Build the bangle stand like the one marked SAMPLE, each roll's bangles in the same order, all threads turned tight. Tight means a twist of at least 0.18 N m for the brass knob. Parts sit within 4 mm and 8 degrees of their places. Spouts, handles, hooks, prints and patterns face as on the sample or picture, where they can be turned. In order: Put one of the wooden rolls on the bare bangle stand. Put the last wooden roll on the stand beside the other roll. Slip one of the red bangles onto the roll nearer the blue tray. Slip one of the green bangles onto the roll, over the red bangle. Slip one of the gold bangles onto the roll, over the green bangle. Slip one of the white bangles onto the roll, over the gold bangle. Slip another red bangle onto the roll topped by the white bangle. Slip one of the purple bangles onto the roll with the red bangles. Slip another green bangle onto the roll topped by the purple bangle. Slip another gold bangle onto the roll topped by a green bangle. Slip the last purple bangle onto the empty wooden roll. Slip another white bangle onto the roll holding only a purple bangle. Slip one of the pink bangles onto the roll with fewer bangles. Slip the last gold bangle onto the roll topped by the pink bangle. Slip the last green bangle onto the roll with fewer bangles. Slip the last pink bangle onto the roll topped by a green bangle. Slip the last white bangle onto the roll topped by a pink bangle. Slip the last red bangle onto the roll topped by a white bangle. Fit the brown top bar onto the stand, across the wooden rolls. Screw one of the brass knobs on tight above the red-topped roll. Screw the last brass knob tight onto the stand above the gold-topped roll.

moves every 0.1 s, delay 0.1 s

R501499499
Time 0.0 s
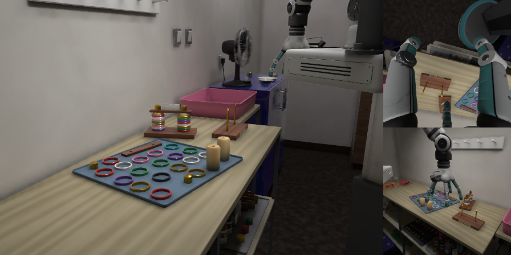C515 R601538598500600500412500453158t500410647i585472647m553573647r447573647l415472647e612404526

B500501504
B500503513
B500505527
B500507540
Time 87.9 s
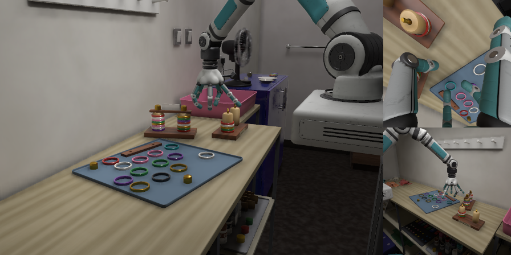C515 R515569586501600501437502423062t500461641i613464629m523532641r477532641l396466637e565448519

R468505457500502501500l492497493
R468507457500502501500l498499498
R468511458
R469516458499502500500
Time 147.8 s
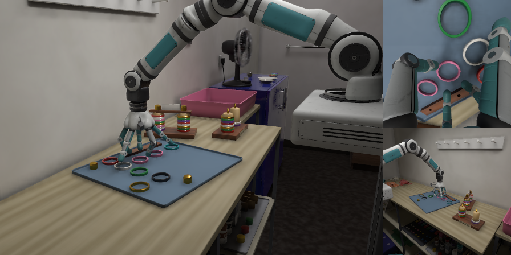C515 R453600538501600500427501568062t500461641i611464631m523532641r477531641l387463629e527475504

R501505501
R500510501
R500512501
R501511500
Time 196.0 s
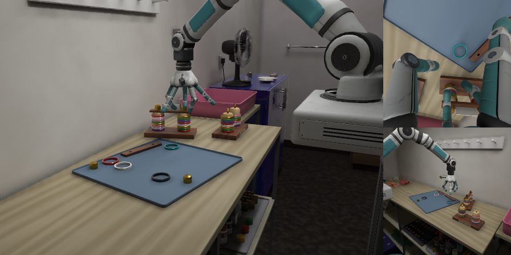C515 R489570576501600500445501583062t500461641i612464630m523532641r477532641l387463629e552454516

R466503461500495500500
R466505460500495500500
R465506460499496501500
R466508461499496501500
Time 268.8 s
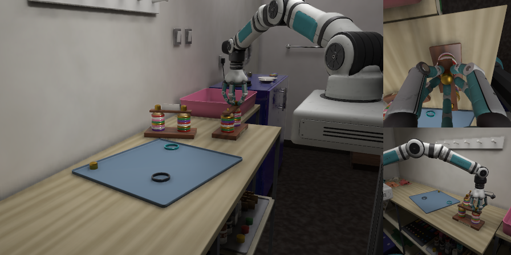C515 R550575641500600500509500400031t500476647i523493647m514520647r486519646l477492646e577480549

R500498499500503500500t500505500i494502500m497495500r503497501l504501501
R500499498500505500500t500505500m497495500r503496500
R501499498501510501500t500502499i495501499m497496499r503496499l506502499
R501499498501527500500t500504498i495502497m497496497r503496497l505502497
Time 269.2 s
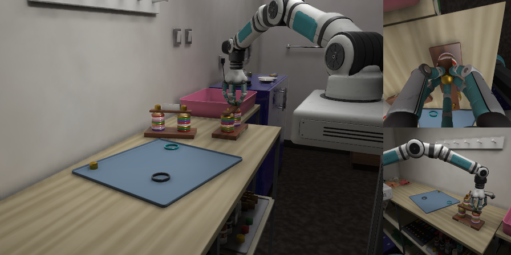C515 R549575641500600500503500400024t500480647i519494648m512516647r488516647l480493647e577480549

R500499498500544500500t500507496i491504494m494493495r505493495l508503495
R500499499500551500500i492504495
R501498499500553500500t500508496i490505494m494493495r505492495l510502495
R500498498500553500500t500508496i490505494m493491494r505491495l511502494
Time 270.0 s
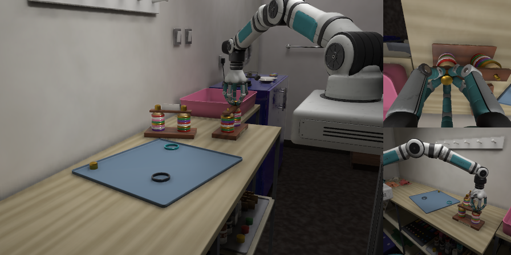C515 R549576641500600500401500483021t500481646i517494646m511515646r489515646l481494646e577480548

R501498498500553500500
R501498498500553500500
R501498498500553500500
R501498498500553500500
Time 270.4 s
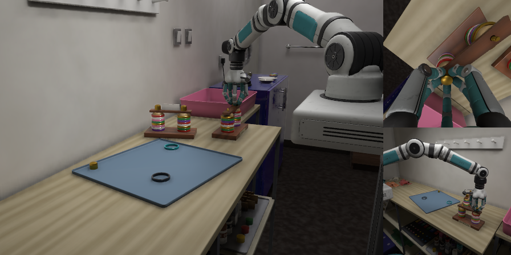C515 R549576641500600500419500558022t500481646i517494646m511515646r489515646l481494646e577480549

R501498498500553500500
R501498498500553500500
R501498498500553500500
R501498498500553500500
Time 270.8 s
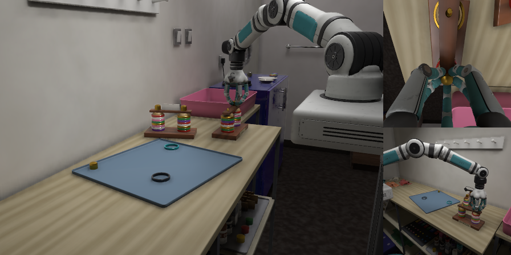C515 R549576642500600500484500599022t500481646i517494646m511516646r489515646l482494646e577480549

R501498498500553500500
R501498498500553500500
R501498498500553500500
R500498498500553500500
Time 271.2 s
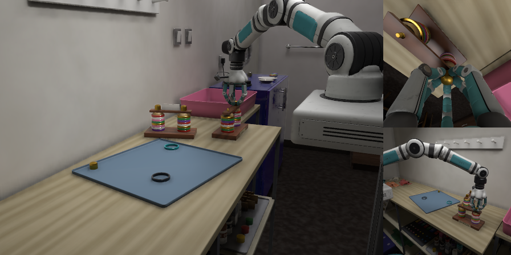C515 R549576642500600500559500581022t500481646i518494646m511515646r489515646l482494646e577480549

R500498498500553500500t500508496m494491494l510501495
R500498498500553500500
R500498498500553500500
R500498498500553500500
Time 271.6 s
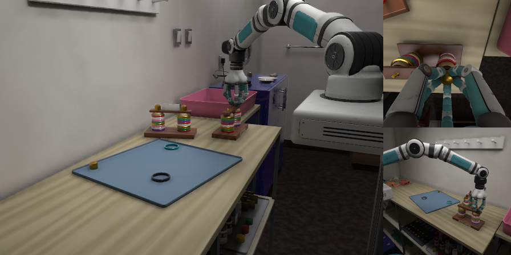C515 R550576642500600500599500515021t500481646i518494646m511515646r489515646l482494646e577480549

R500498498500553500500
R500498498500553500500
R500498498500553500500
R500498498500553500500
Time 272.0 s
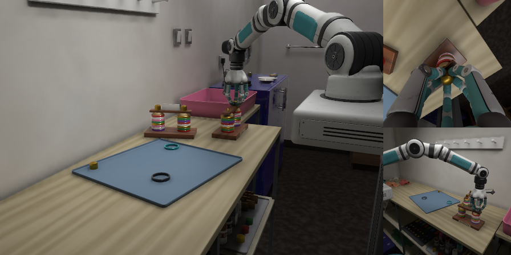C515 R550576642500600500580500440021t500481646i518494646m511515646r489515646l482494646e577480549

R500498498500539500500
R500498498500518500500
Rl510500496
hold
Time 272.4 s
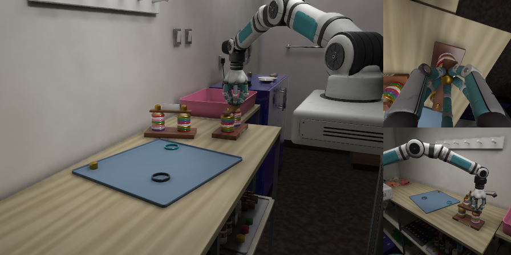C515 R550576641500600500545500411021t500481646i518494646m511515646r489515646l482494646e577480549

Ri491505495m494492495r505491495
R500498498500499500500t500504498i496502498m497496498r502496498l505500498
R500498498500497500500t500499500i499500500m500499500r500501500l500500499
R500498498500495500500i501500500m500501500l499500500
R500499498500493500500m500501500r500501500
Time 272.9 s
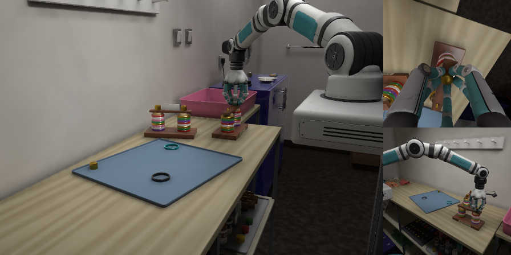C515 R550576641500600500548500412024t500480646i519493647m512516646r489516646l481493646e577480549

R500499499500481500500t500500499m501501500r500501500l499500500
R501499499500462500500t500499500i501499500r499501500l498500500
R501499498500451500500t500498500i501499499m501501499r499502500
R501498498501448500500i501499499
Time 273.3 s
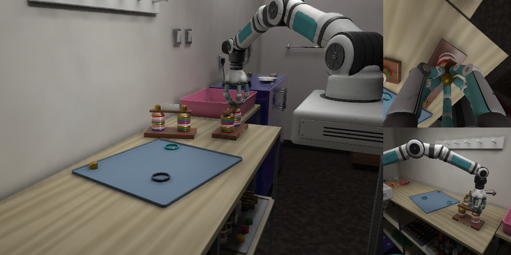C515 R550576641500600499578499438026t500479646i521493647m513517646r488517646l479493646e577481549

R500498499500447501500r499501500
R500498499500447500500
R501499499500447500500
R501498499500447500500
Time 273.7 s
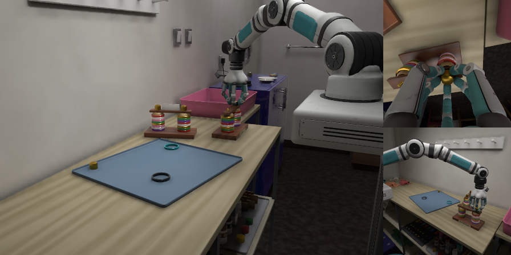C515 R549576641500600500599500512029t500477646i521493646m513518646r487518646l479493646e577480549

R501499499500447500500i501500501m501501501r499501500
R500499498500447500500t500499500l499499500
R500499498500447500500
R501498499500447500500
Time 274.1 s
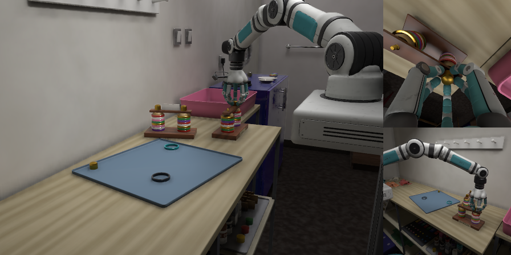C515 R549576641501600500561500579031t500477646i522493647m514519646r486519646l478493646e577480549

R501498499500447500500
R501499499500447500500
R500499498500447500500
R500499498500448500500
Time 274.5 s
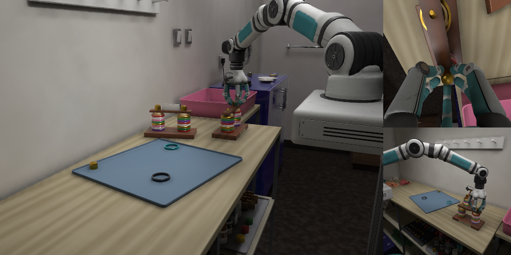C515 R550576641500600500487500599031t500476646i522493647m514519646r486519646l478492646e577480548

R500498499500448500500
R501498499500447500500
R501499499500447500500
R500499498500447500500
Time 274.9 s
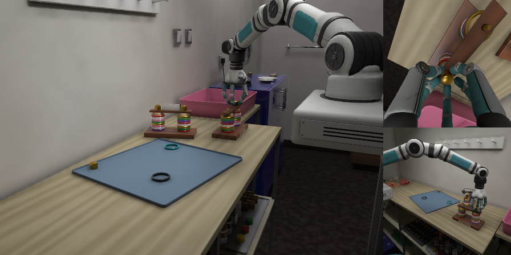C515 R550575641500600500421500561031t500476646i522493647m514519646r486519646l478492646e577480548

R500499498500447500500
R500498499500447500500
R501498499500447500500
R501498498500447500500
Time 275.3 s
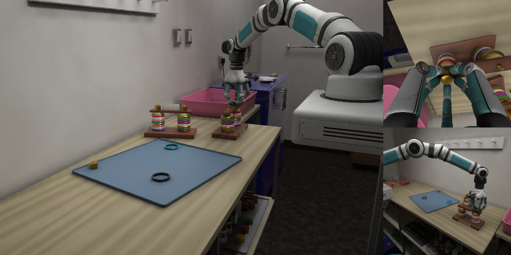C515 R549575641500600500401500486031t500476646i522493647m514519646r486519646l478492646e577480549

R500498498500447500500
R500499499500447500500
R500499499500447500500
R501498499500447500500
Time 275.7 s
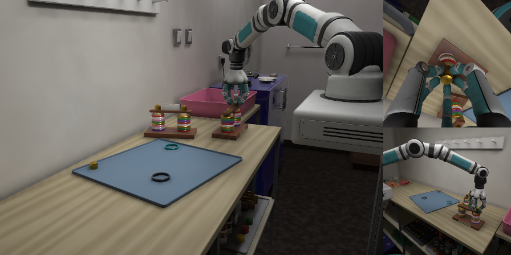C515 R549576641500600500440500420031t500476646i522493647m514519646r486519646l478492646e577480549

R501498498500447500500
R501498498500454501500
R500499499500474501500
R500499499501492500500
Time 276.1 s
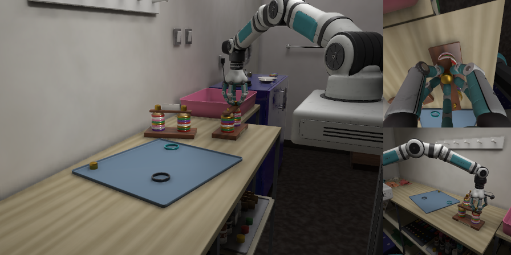C515 R550575641500600499506499400031t500476646i522493647m514519646r486519646l478492646e577480549

hold
R500498498500500500500
hold
R501499499
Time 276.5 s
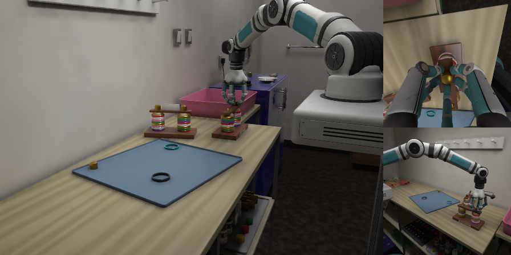C515 R549575641500600500509500400031t500476646i522493647m514519646r486519646l478492646e577480548

Rt500502500i498501500m499498500r501498500l501501500
R501498499500502500500t500505500i495502500m497496500r502496500l504502500
R501498499500504500500r503496500
R500499499500506500500t500505500i496501500m497496500r503496500l504501500
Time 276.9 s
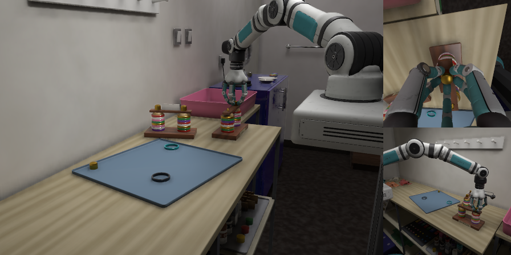C515 R550575641500600500507500400026t500479647i520494647m512517647r487517647l480494646e577480549

R500499498500513500500t500502499i497501499m499498499r501499499l502500499
R500499498501530500500t500504497i493502496m496494496r503495496l506501497
R500499498501545500500t500508495i488504493m492491493r506491494l510503494
R500499498500552500500i488505493r506491494l511503494
